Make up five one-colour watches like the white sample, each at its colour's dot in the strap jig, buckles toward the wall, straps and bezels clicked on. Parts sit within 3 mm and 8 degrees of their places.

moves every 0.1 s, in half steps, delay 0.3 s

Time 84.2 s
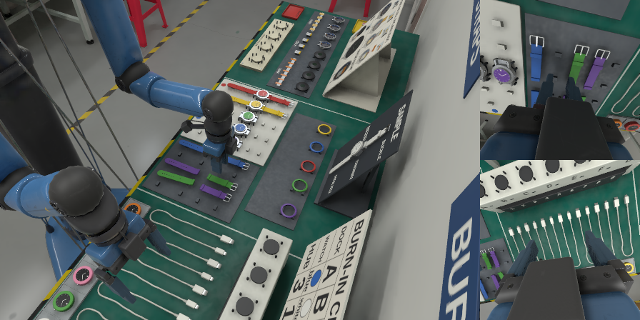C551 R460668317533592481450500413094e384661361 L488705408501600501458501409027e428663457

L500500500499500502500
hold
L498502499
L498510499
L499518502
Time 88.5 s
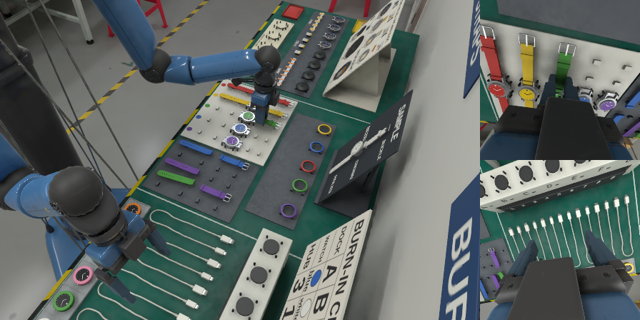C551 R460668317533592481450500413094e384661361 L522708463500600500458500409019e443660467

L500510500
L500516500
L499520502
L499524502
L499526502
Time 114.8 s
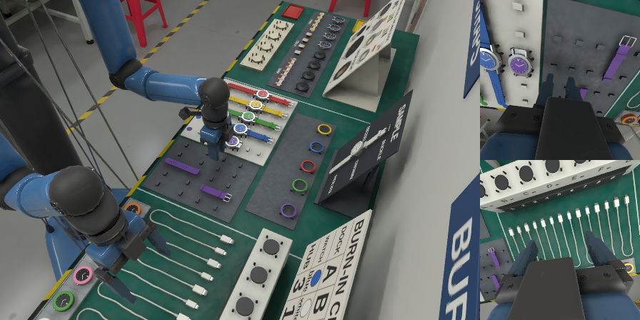C551 R460668317533592481450500413094e384661361 L487704417500600501457501410027e423664462

L487510430
L491514454
L496510476
hold
hold
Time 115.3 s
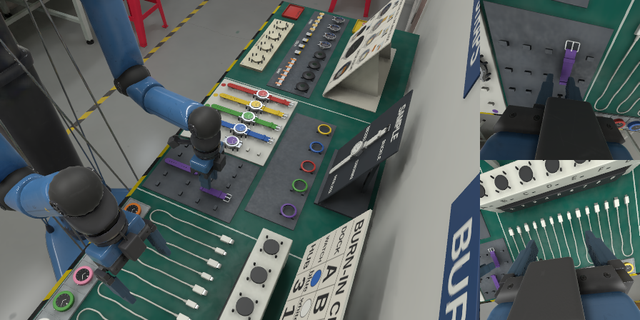C551 R460668316533592481450500413094e384661361 L483706396500600500457501410027e429662453

hold
hold
L500510500500498500500
L499520502
L499522502
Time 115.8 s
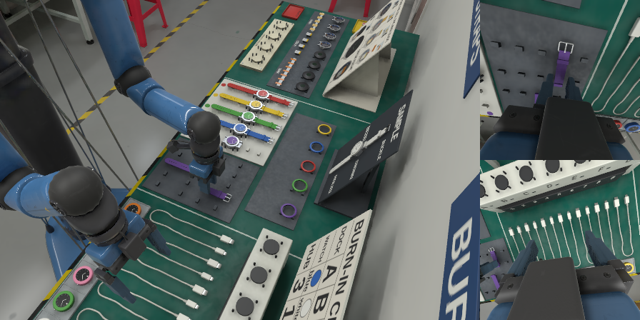C551 R460668317533592481450500413094e384661361 L483707395500600500457500410027e429662453

L499518502
L500510500
hold
L500500500
L500500500500500500473
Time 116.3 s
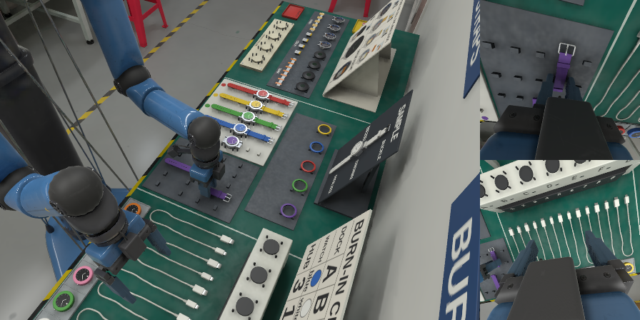C551 R460668317533592481450500413094e384661361 L482711395500600500458500409027e428662453

hold
hold
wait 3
L500482500
L503466505
L517464527
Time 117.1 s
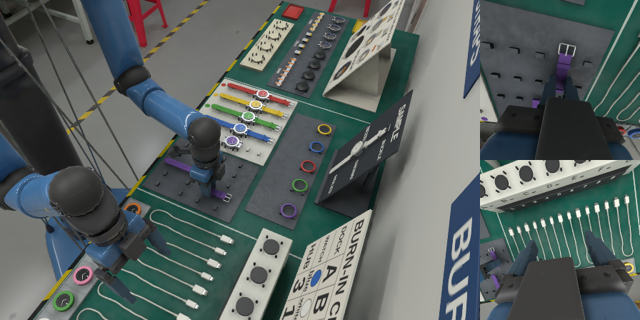C551 R460668317533592481450500413094e384661361 L482711395500600500458500409019e428662453

L533472551
L548486571
L558496584
L560500588
L558500587
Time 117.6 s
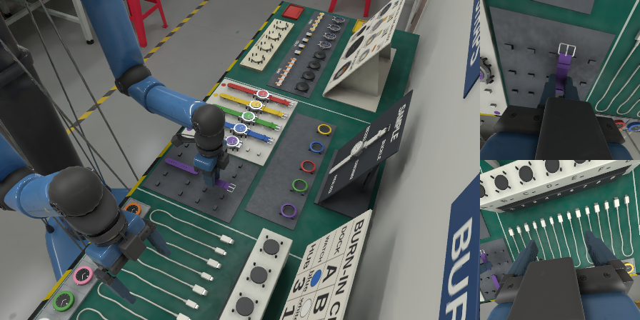C551 R460668317534592481451500413094e384661361 L488704403500600500458500409019e429662456

L558504587
L558508584
L545518565
L530524543
L513516521
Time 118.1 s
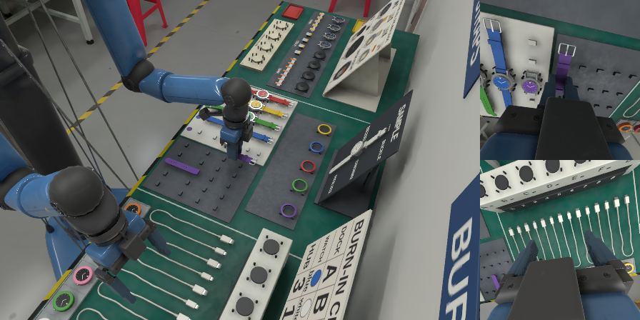C551 R460668317534592481451500413094e384661361 L504705427500600499458499409019e433662460

hold
hold
L498500499
hold
L500502500
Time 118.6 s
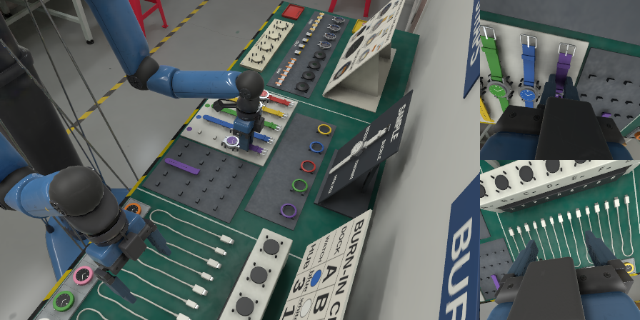C551 R460668317533592481450500413094e384661361 L509708435500600500458500409019e434662461

L500504500
L500506500
L500508500
L500514500
L499520502
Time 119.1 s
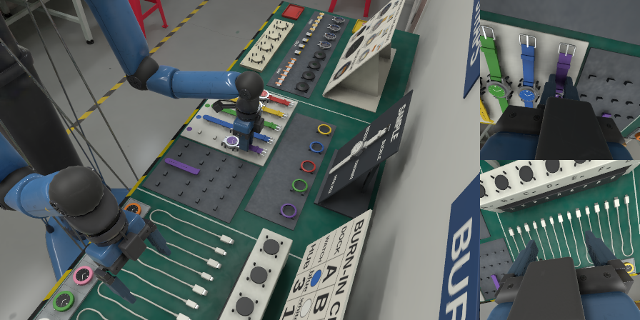C551 R460668317533592481450500413094e384661361 L509709435500600500458500409019e434662461

L499520502
L499526502
L499524502
L499520502
L499506502
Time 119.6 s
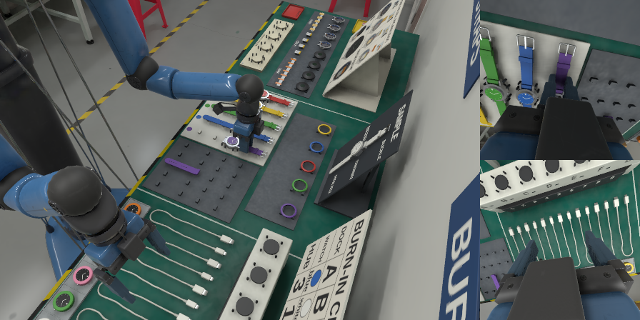C551 R459668317534592481450500413094e384661361 L509711435501600500458500409019e434662461

L499494502
L499492502
hold
hold
hold
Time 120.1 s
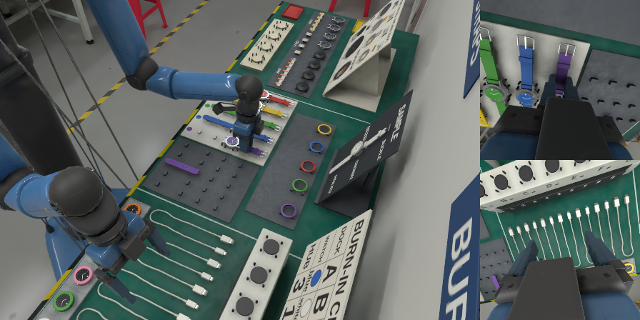C551 R460668317533592481450500413094e385661361 L509711435500600500458500409019e434662461

hold
hold
L500504500500500500510
L500506500500500500508
hold
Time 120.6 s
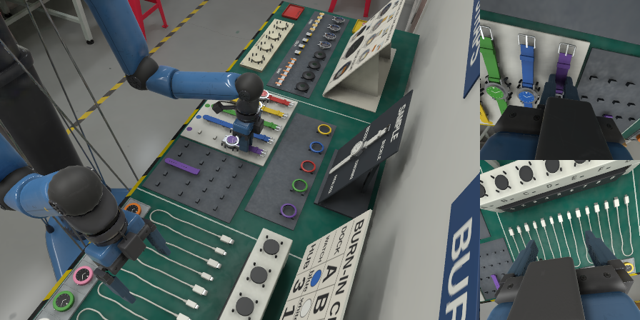C551 R460668317533592481450500413094e384661361 L509710435500600500458500409019e434662461

hold
hold
hold
hold
hold
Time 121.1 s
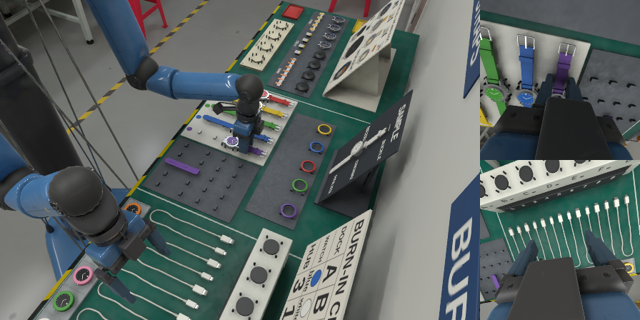C551 R460668317533592481450500413094e384661361 L509711435500600500458500409027e434662461

L498484499
L494470498
L473468486
L448472472
L426484460
L416494454
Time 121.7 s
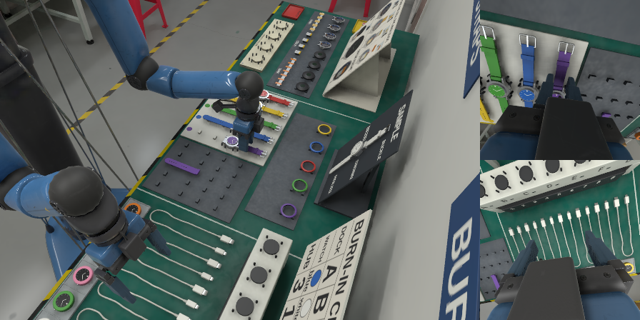C551 R460668317533592481450500413094e384661361 L508707435500600500458500409027e433662461

L411500450
L411502450
L412504453
L416506454
L434510464
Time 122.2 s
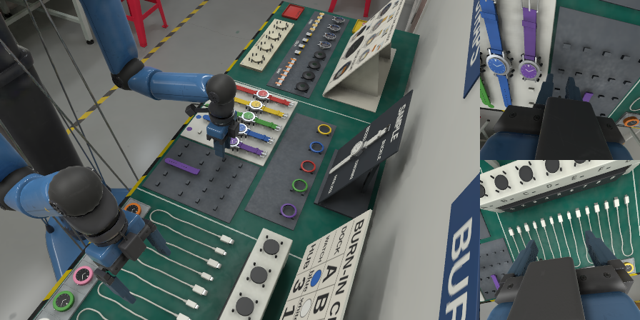C551 R460668317533592481450500413094e384661361 L487704422501600500458501409027e420664464

L458514476
L479510488
L493504496
hold
hold
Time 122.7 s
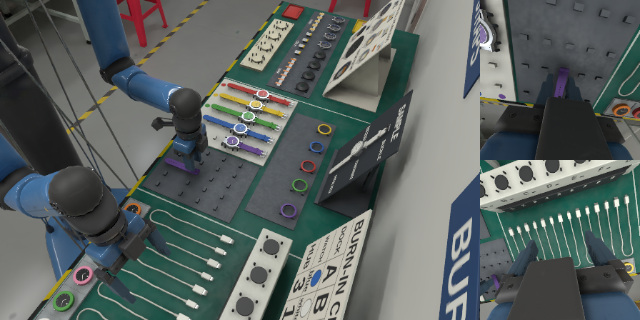C551 R460668317533592481450500413094e384661361 L469706413501600500458501409027e414664468

L500510500
L501520498
L500522500
L500518500
L500510500
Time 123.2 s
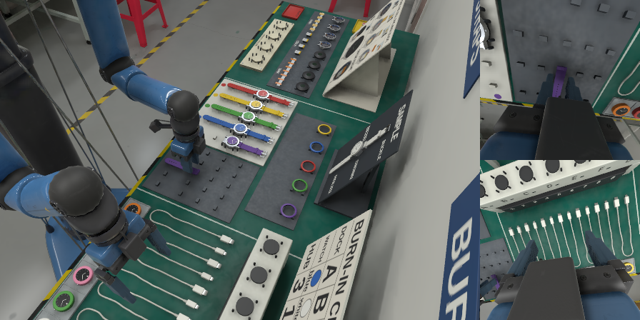C551 R460668317533592481450500413094e384661361 L469708413500600500458500409027e414664469

hold
hold
L500500500500500500473
hold
hold
hold
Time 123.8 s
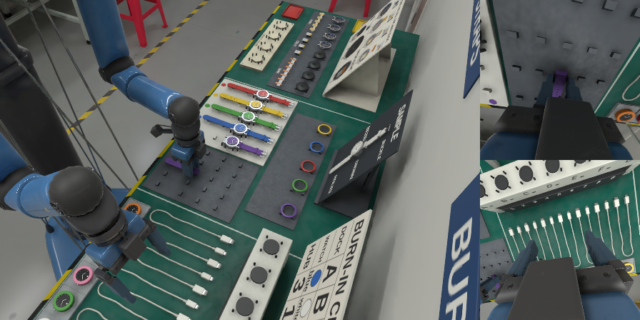C551 R460668317533592481450500413094e384661361 L469711413500600500458500409027e413664469

hold
hold
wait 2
L500482500
L502466504
L516464528
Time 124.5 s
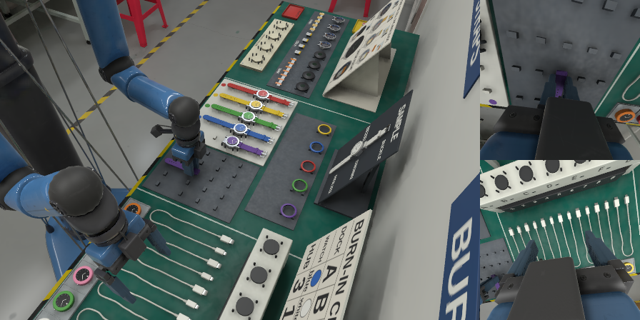C551 R460668317533592481450500413094e384661361 L469711413500600500458500409019e414664469

L532472555
L545486578
L551496589
L555504594
L554510591
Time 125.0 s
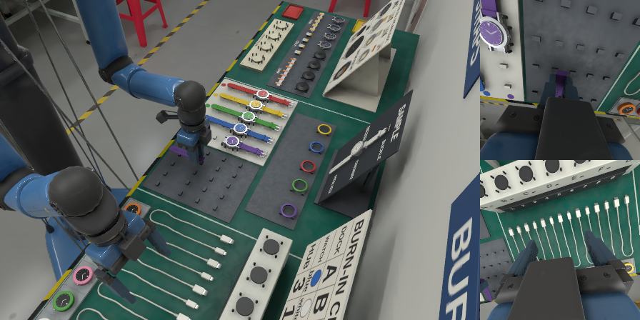C551 R460668317534592481451500413094e384661361 L475704423500600499458499409019e413664469

L541518570
L526524547
L512518523
hold
L500500500
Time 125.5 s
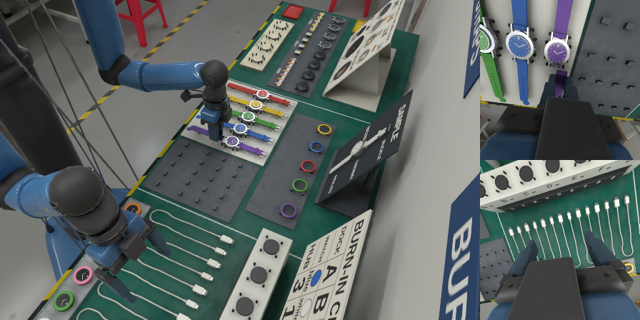C551 R460668317533592481451500413094e384661361 L487708444500600500458500409019e413664469

L500498500500498500500
hold
hold
L500502500
L500506500
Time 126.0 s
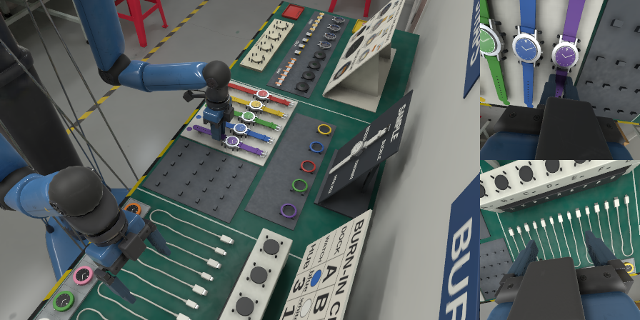C551 R460668317533592481450500413094e384661361 L488708445500600500459500409019e413664469

L500506500
L500508500
L500514500
L498522499
L498530499
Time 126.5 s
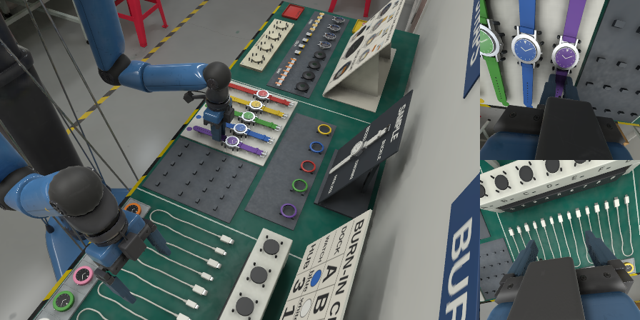C551 R460668317533592481450500413094e384661361 L488709445500600500459500409019e413664469

L498532499
hold
L498520499
L500502500
L500490500
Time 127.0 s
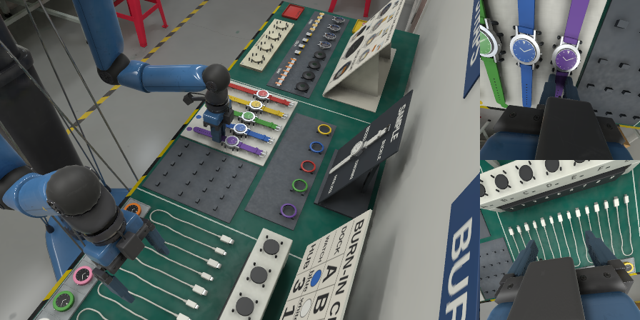C551 R459668317534592481450500413094e384661361 L488711445500600501459501409019e413664469

L500488500
hold
hold
hold
hold
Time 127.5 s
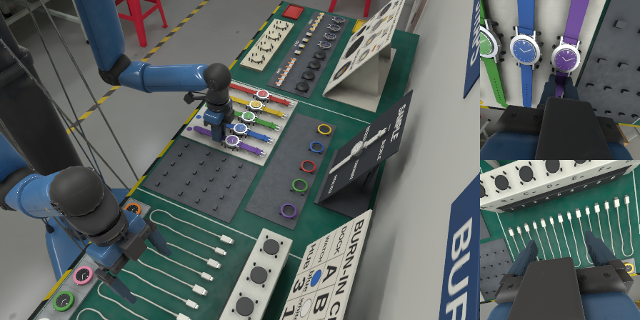C551 R460668317533592481450500413094e385661361 L488710445500600500459500409019e413664469

L500504500500500500510
L500508500500500500508
L498506499
hold
L499500502
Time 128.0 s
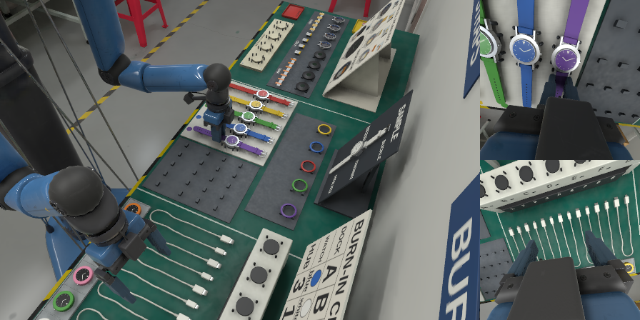C551 R460668317533592481450500413094e384661361 L488711445500600500459500409027e413664469

hold
L500500500
hold
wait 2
L500478500
L504458498
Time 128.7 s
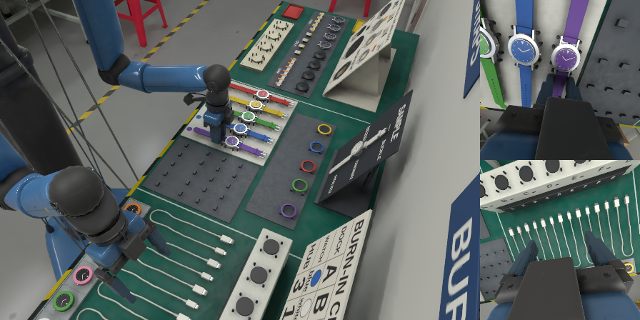C551 R460668317533592481450500413094e384661361 L488711445500600500459500409027e412664469

L530462489498500496500
L560480477497500495526
L582492466498502493500
L597498461496502492500
L601500459495500491500
